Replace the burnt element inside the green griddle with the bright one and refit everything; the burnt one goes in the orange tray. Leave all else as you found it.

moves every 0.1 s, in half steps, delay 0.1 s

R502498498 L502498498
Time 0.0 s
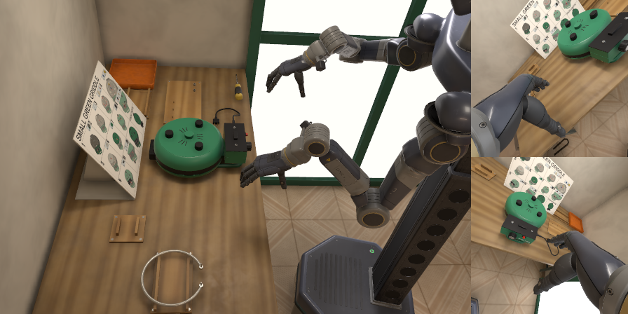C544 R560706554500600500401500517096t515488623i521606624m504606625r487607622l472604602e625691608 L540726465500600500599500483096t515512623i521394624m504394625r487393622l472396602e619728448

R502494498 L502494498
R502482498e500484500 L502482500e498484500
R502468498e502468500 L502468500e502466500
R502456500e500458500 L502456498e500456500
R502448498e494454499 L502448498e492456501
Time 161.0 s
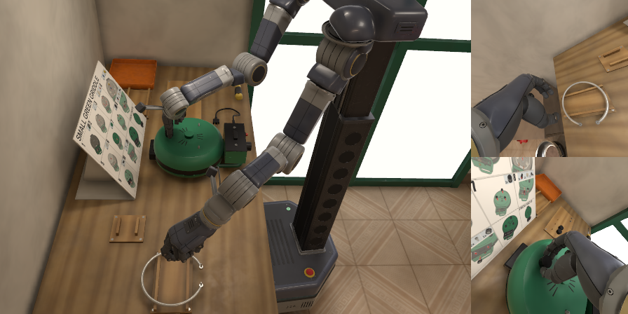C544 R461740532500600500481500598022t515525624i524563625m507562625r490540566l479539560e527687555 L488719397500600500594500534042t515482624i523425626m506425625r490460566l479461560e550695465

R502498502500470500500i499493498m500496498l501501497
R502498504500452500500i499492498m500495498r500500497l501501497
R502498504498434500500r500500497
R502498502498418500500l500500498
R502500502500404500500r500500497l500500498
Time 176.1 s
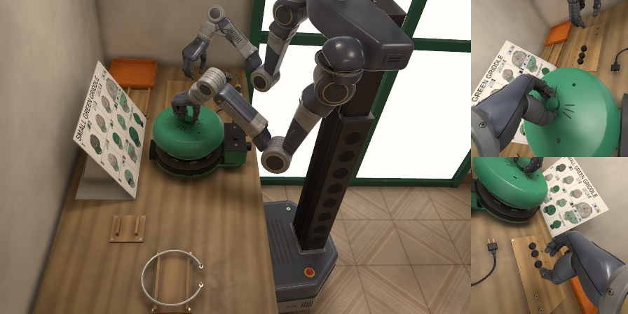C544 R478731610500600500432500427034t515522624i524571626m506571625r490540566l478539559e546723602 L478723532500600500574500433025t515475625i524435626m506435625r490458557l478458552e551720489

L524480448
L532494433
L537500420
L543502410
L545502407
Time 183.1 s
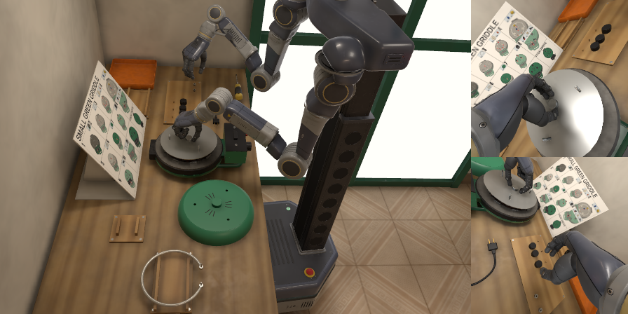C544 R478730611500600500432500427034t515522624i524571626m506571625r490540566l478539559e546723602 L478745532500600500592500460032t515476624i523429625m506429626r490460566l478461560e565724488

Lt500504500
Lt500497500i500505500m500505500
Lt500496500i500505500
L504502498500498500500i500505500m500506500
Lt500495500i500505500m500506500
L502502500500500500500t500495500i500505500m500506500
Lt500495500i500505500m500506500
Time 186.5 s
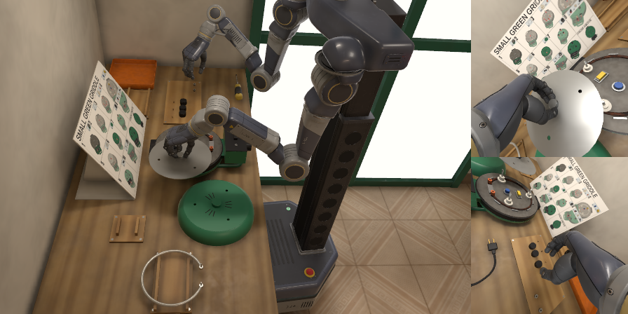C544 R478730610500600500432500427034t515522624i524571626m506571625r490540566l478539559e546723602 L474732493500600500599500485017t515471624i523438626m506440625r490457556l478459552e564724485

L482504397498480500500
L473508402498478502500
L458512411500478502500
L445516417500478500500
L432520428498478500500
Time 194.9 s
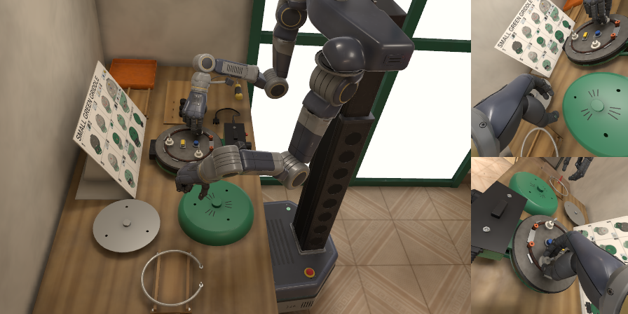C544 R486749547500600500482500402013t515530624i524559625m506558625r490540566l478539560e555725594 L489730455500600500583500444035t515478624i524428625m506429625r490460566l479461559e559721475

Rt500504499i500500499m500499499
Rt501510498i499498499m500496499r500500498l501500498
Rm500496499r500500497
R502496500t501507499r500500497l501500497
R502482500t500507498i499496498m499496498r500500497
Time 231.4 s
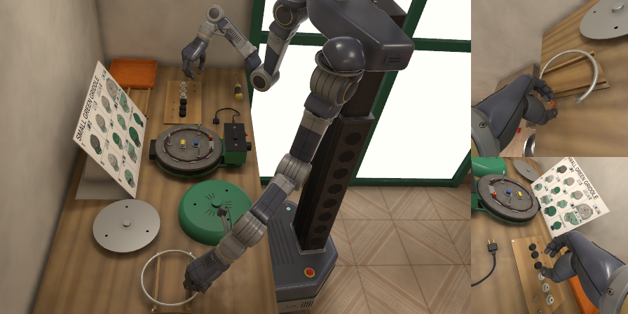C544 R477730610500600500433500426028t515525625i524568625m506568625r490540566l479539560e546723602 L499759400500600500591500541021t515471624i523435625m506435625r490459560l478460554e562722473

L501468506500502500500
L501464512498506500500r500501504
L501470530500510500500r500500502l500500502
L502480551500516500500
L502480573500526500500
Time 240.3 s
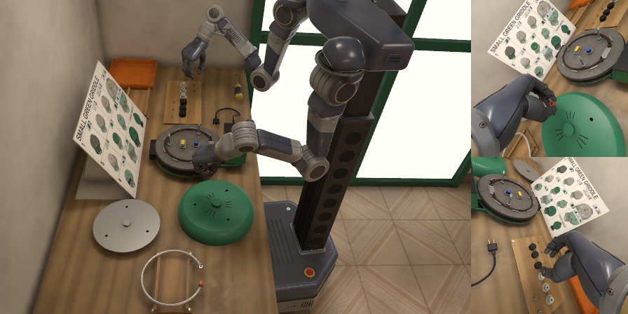C544 R477730610500600500433500426028t515525625i524568625m506568625r490540566l479539560e546723602 L497734473500600501593501464003t515465624i524446626m506448625r490457556l478458551e577725488

L502512396498460500500i499505498
L502512396498460500500t501489496i498506497m500505497
L502514396500458500500t501491497
L502512396500458500500t501489497
L502512396498458500500t501487496
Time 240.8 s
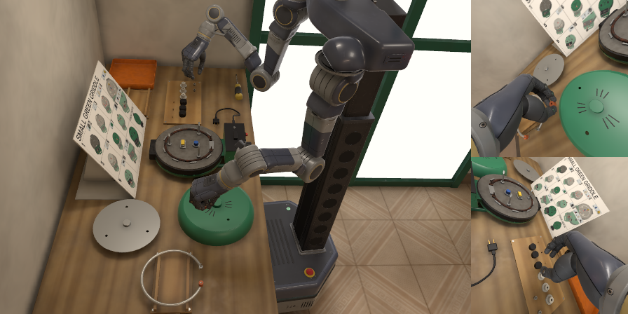C544 R477730610500600500433500426028t515525625i524568625m506568625r490540566l479539560e546723602 L497738443500600501600500504003t515466624i523446625m506449625r490457556l478458551e572725485

L502512398498460500500t501486495i499507497m500505497
L501512401498462500500m500506497
L502512416498466500500t501487496
L502512434498472502500
L503526454498482502500
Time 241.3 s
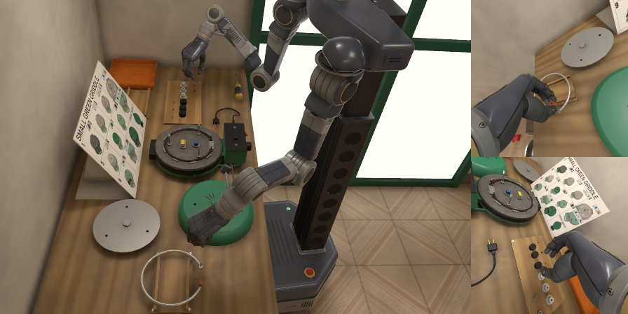C544 R477730610500600500433500426028t515525625i524568625m506568625r490540566l479539560e546723602 L497741420500600500594500535003t515465624i524446625m506448625r490457556l478458551e566723480

L501540472500488500500t500489497i498506498m499505497
L501544488500494500500t500490497i499505498
L502538498t500491497m500504498
L502522500
hold
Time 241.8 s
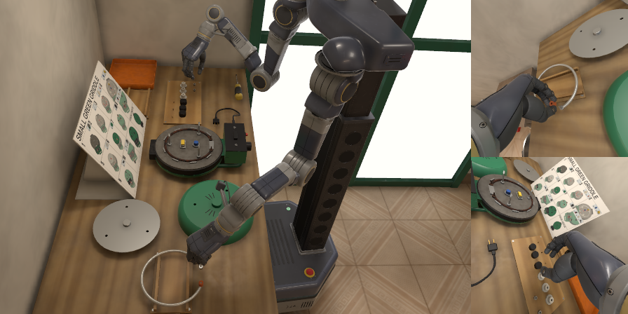C544 R477730610500600500433500426028t515525625i524568625m506568625r490540566l479539560e546723602 L497751414500600500591500542003t515465624i524446625m506448625r490457556l478458551e567724480

hold
hold
hold
hold
L502498502
hold
L502498502
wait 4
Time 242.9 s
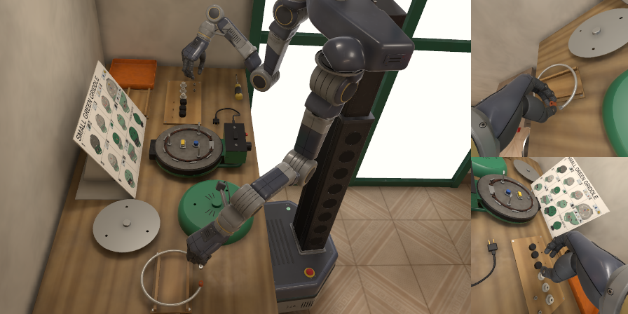C544 R477730610500600500433500426028t515525625i524568625m506568625r490540566l479539560e546723602 L497751414500600500591500542003t515465624i524446625m507448625r490457556l478458551e567724480

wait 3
L502512500
L502522498t502490498m499505498
L502522498
L502516500
L502512500
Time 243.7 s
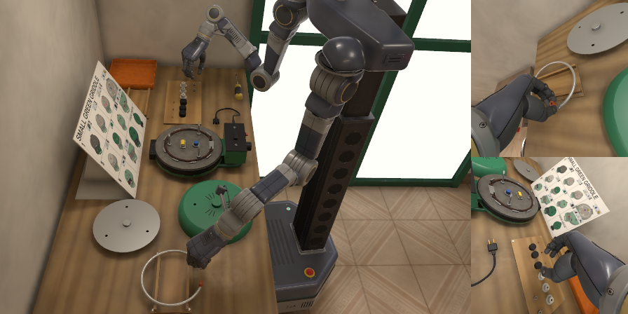C544 R477730610500600500433500426028t515525625i524568625m506568625r490540566l479539560e546723602 L497755414500600500591500542003t515465625i524446625m506449625r490457556l478458551e567724481

L502508500
L502508500
L502512500
L502514500
L502514500
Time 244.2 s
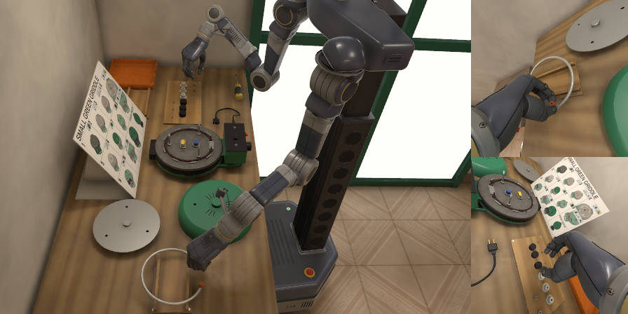C544 R477730610500600500433500426028t515525625i524568625m506568625r490540566l479539560e546723602 L497759414500600500591500542003t515465625i524446625m506449625r490457556l478458551e568724482

L502510500
Lt500491497
Lt500490496m500505497
hold
hold
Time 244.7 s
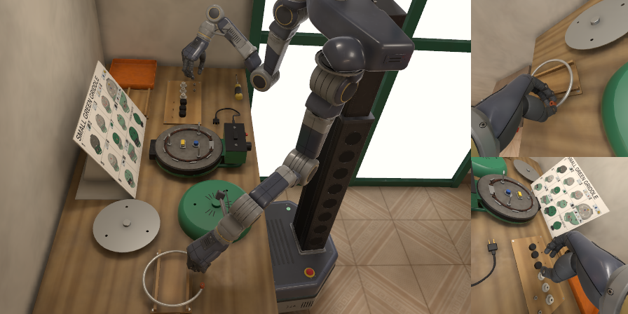C544 R477730610500600500433500426028t515525625i524568625m506568625r490540566l479539560e546723602 L497760414500600500591500542003t515465624i524446625m506449625r490457556l478458551e569724482

hold
Lm500504498
Rt500496500i499505501m500496498
Rt499485502i497518503m499484487
Rt500472501i495529501m499478470
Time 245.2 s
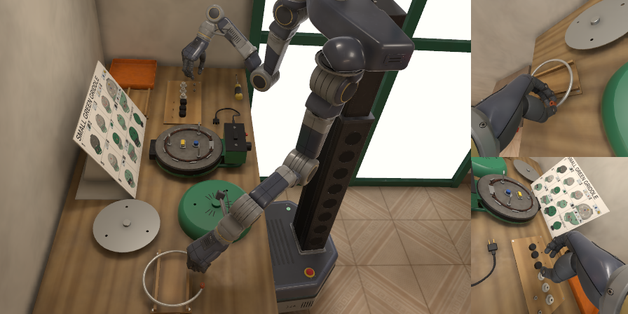C544 R477730610500600500433500426031t515523625i523572626m506566623r490540566l479539560e546723602 L497760414500600500591500542003t515465624i524446625m506449625r490457556l478458551e569724482

Rt500469498i493529497m501482460
Rt501478496i494518495m501492466
Rm501497484
Rm500499494
Rm500500497
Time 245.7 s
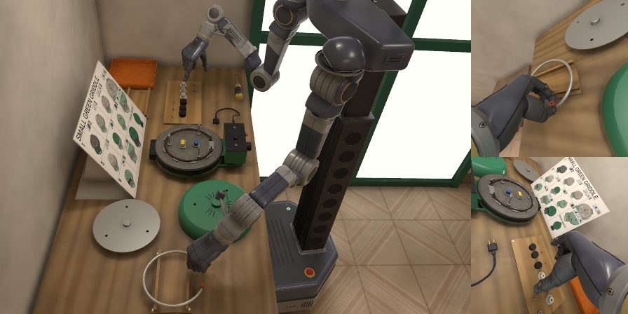C544 R477730610500600500433500426069t515488623i515601625m506543577r490540566l479539560e546723602 L497760414500600500591500542003t515465624i524446625m506449625r490457556l478458551e569724482

hold
R502492500t500514501i500493500 Lt500495499i499503499m500502499
R502476500t500517499i500489500 Lt500499500i500501500m500501500
R501468490500496500500t500516495 Lt500501500i500498500m500499500
R499472476500488500500t500512488i500489489 Lt500502500i500497500m500497500
R498488462500480500500t500511485i500488482 Lt500503500i500496500m500496500
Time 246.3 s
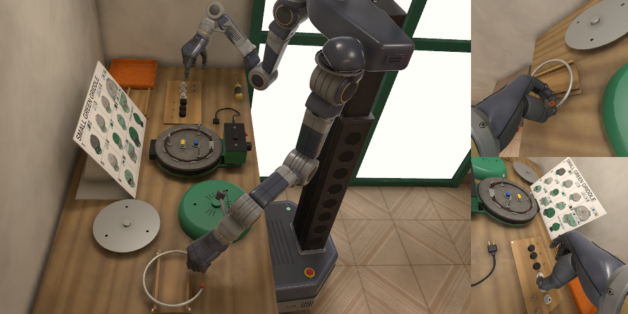C544 R477726608500600500435500424045t516507620i515590625m506543575r490540566l479539560e542722604 L497760414500600500591500542006t515467624i524444625m506448625r490457556l478458551e569724482

R498506447500474500500t501512488i501490484 Lt500507500i500492500m500488500r500501502l500501501
R496518431500466500500t501513493i501491492 Lt500505500i500493500m500489500r500503503l501503503
R495522417500458500500t501509498i502489499 Lt500502500r500502506l501502505
R496524411500454500500t501511499i502488500 L502492500r500501504
R494524409500454502500t501507500i501493500 L502480500i499499500l500500502
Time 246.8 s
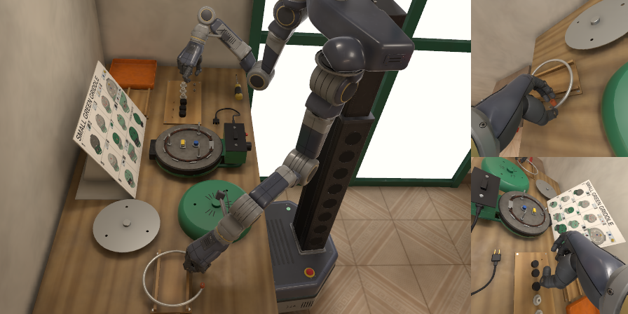C544 R476729590501600500462501407018t517524606i517570608m506543575r490540566l479539560e541722602 L497760414500600500591500542022t515473624i524436625m507435625r490460561l479461555e568724482

R495520407498454502500i500495500 L502468500r500500502l500500502
R495514405498454500500t500501500i500499500 L502456502r500500502
R494506409500456500500t499495500i500496499m500500499r500500499 L500448504500506500500r500500502
R496500415500458502500t500498500i500498500r500500501 L495446507500518500500r500500502l501500502
R496502429498464500500i500498499r501500500e458484499 L492456513500530500500r500500502
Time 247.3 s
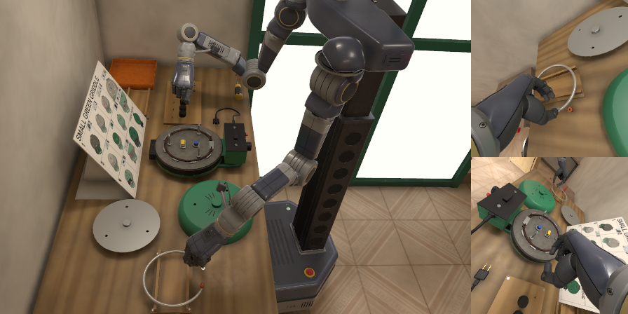C544 R474733566500600501501501400009t517529606i518564608m506543574r490540566l479539560e534720601 L497751414500600500591500540022t515472624i523435625m507435625r490460563l478461557e567724480

R496506445498474500500t501505498i501496498m500500498r500500498l500500498 L490474519500544500500r500500502
R498514466498484502500t500501500i500499500m500500501r499500500l501500500 L487488525500560500500l500500501e482490464
R502524482500490502500t500503499i500497499m500501500r499500499l500500499 L482492530500572500500
R503522494500496500500t500501501i500502501m500500502r500500501l500500501 L482492534502580500500
R500512500i500502501 L480494536502584500500
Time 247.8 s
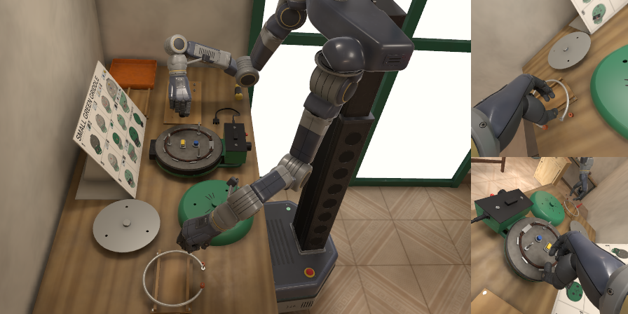C544 R473737552500600500525500403006t518531606i518560607m506543573r490540565l479539559e527718599 L493744421500600500599500485022t515472624i523435625m507435625r490460566l479461560e559720469

Rm500500501 L478494536500584500500
L478492536500584500500
L480492536500582500500
L480492536500582500500
L480492536500580500500
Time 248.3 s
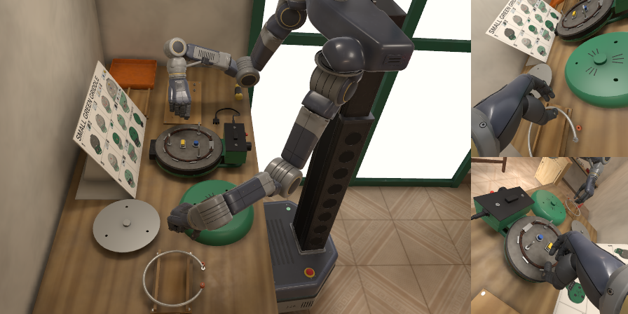C544 R472738552500600500525500403006t518532606i518563608m506543574r490540566l478539559e527718599 L487742430500600500564500423022t515472624i523435625m507435625r490460566l479461560e551713459

L482494532502574500500
L485494526502560500500
L490494519500542502500
R504498500 L497496512500524502500
hold
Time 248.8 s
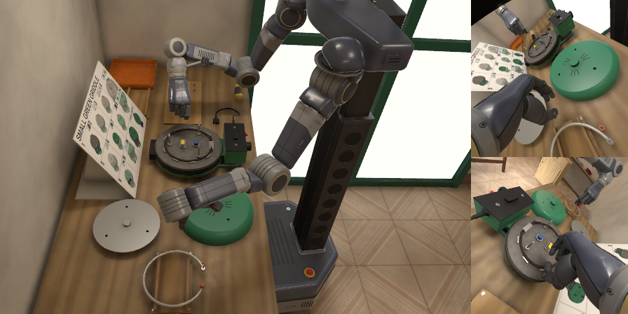C544 R472738552500600500524500403006t518532606i518563608m506543574r490540566l478539559e527718599 L482741437500600500506500400022t515472624i523435625m507435625r490460566l479461560e540704452

L502498502500502500500
hold
hold
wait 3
R502498504
hold
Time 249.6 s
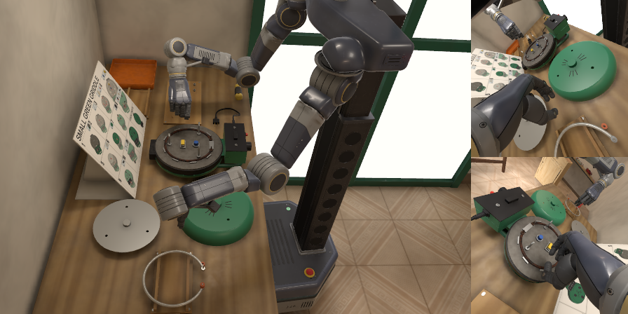C544 R472738552500600500524500403006t518532606i518563608m506543574r490540566l478539559e528718599 L482741438500600500502500400022t515472624i523435625m507435625r490460566l479461560e540703452

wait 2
Lt500501500i500498501
Lt499509502i499488503m499507496
Lt500523502i497474502m499521476
Lt500533499i493467498m499522459
Lt501530497i493473496m501511463
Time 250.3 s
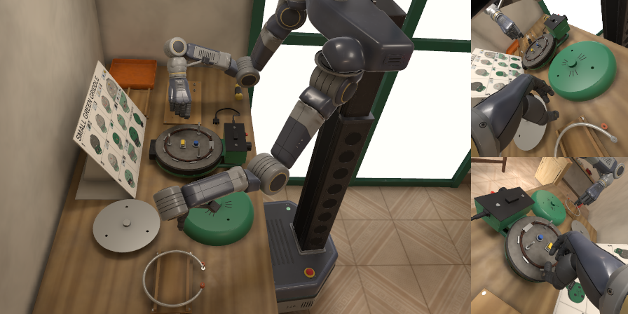C544 R472738552500600500524500403006t518532606i518563608m506543574r490540566l478539559e527718599 L482741438500600500502500400039t515488627i522415628m505451609r490460566l479461560e540703452

Lm501500477
Lm501499489
hold
hold
R502518500 Lt500490501i500506501
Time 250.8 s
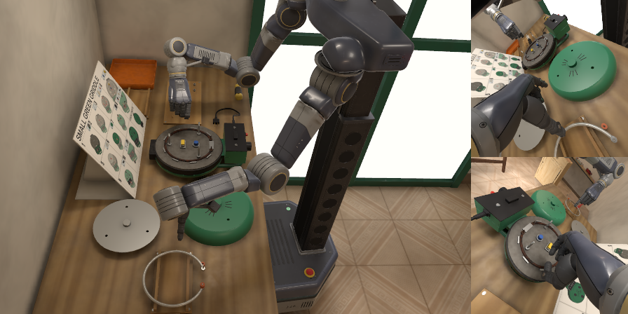C544 R472738552500600500524500403006t518532606i518563608m506543574r490540566l478539559e527718599 L482741438500600500502500400071t515512623i516395624m507456575r490460566l479461560e540703452

R502538500 Lt500485501i500511502
R502556498 Lt500486499i500514500
R500566498 Lt499490493i499513493
R502558500 Lt500489487i500512488
R502544502 Lt501490485i501511484
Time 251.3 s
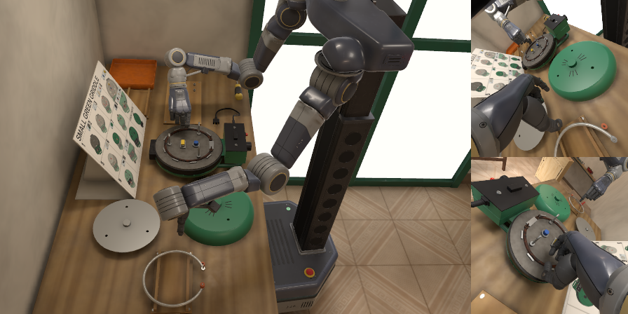C544 R472751552501600500524500403006t518532606i518563608m506543574r490540566l478539559e532720599 L482741438500600500502500400042t515493620i515414621m507457575r490460566l479461560e540703452

R502532502 Lt501489489i501510489
R502522502 Lt501488494i501510495
Li501509499
R502504502 Lt501490499i501511500
Ri499500501 Li501505500
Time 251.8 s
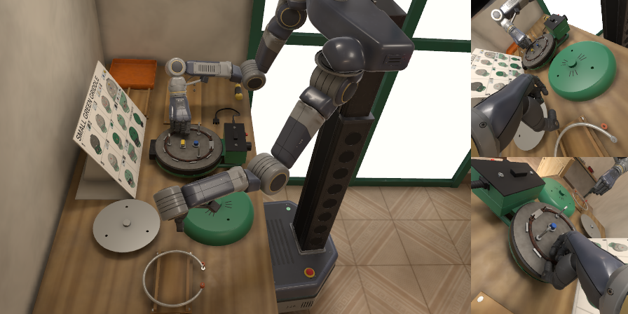C544 R472757552500600500525500403006t518532606i518562607m506543574r490540566l478539559e533720599 L482741438500600500502500400019t517477607i517429608m507457575r490460566l479461560e540703452

Li501505500
Rt499499500 Lt500501500i500501499
R502504502500498500500t500505500i500496501 Lt500504499i501505498m500500498r500500499l500500499
Lt500501500i500501500m499500500r500500501l501500500
Ri500496501 Li500501500r500500501
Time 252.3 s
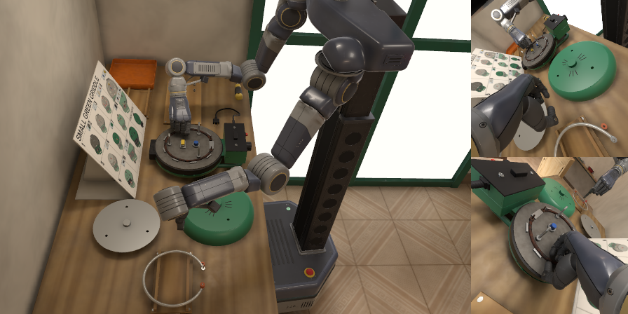C544 R472757552500600499525499403005t517532606i518562607m506543574r490540566l478539559e533720599 L482741438500600500502500400010t517472606i518437607m507457574r490460566l478461559e540703452

Rt500497500i500496500 Lt500495499i500503499m500500499r500500499l500500499
Ri501496501 Lt500499500i499500500m501500500r500500499l500499500
Ri500496501 Lt500497499i500502499m500500499l500500499
Ri500496501 Lt500499501i500498501m500500501r500500501l500500501
Ri500501500
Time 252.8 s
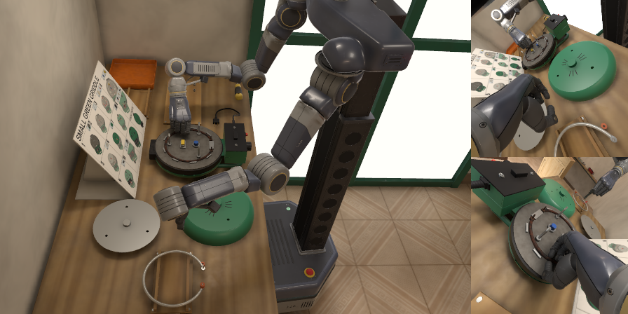C544 R472757552500600499526499403002t517532606i519555607m506543574r490540566l478539559e533720599 L482741438500600501502501400006t517469606i518439607m506457573r490460565l479461559e540703452

Rt501510496i501492496m500500498r500500499l501500499
Rt502520490i503484490m500500497r500500497l501500497
Rt503525485i505480485m500500497
Rt503523485i505480484m500500497r500500497l501500497
Ri505478483m500500497r500500497l501501497
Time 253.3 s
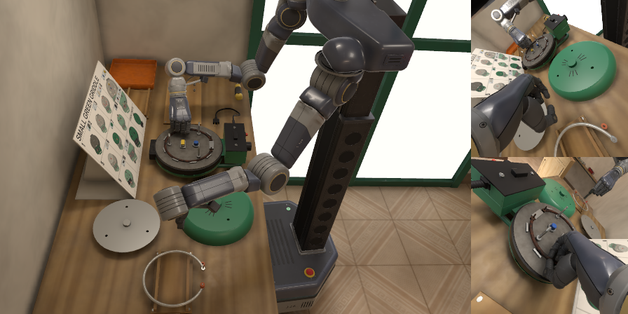C544 R472757552500600500525499403000t517538604i519554607m506543571r490540563l479539556e533720599 L482741438500600501502501400006t517469607i518437608m506457574r490460566l478461560e540703452

Rt503521487m500500497
R502498502m500500497r500500497l500500498
R502490502m500500497l500500498
R502476500i505478482m500500497r500501497l500500498
R502462498
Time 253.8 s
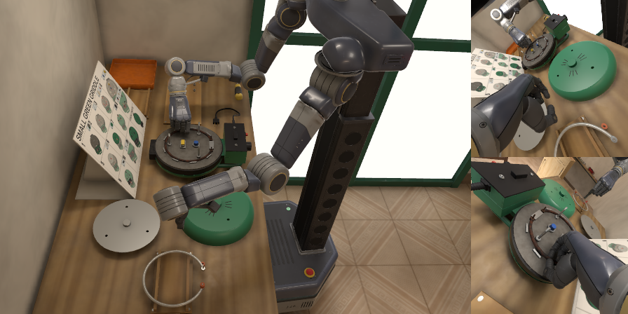C544 R472756552501600500525500403000t517538605i519554608m506543566r490540559l479540553e533720599 L482741438500600500502500400006t517469607i518437608m506457574r490460566l478461560e540703452

R505454494i506478481m500501498l500501499
R505452493m500501498r500501499
R505450489
R506446485
R506446479m500501499r499501499l500501499
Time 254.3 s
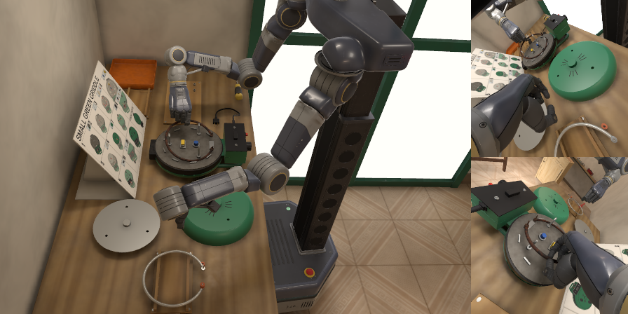C544 R473743549500600500525500403000t517538605i519554608m506544563r490541557l479541552e530719598 L482741438500600500502500400006t517469607i518437608m506457574r490460566l478461560e540703452

R507446475
R509442475i506477479r499501499
R509440475
R508434483
R505426493e462476502
